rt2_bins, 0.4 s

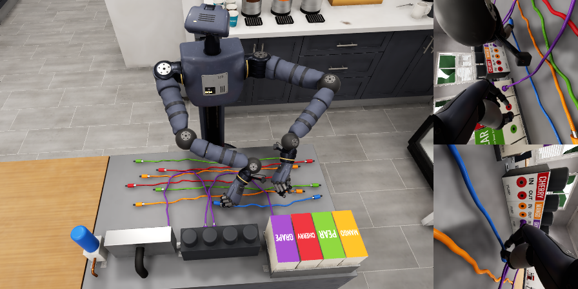R 590 -40 892, -15 -69 -71, 98 -19 -2, 0, tips 14 45 122, 15 62 128, 7 44 65, -10 41 57, -22 41 52. L 631 229 974, 58 34 -74, -42 90 9, 6, tips 15 -32 125, 15 -62 126, 6 -44 74, -10 -40 66, -21 -39 59. Base. Camera 1160 -130 2052, -61 8 -79, 15 99 -2

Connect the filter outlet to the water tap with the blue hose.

0 129 132 133 130 131 128 255 128 128 128 129 128 127 128 129 127 128 129 127 128 129 127 128 128 128 128 128 128 238 128 128 128 128 128 128 128 128 128 128 128 128 128 128 128 128 128 128
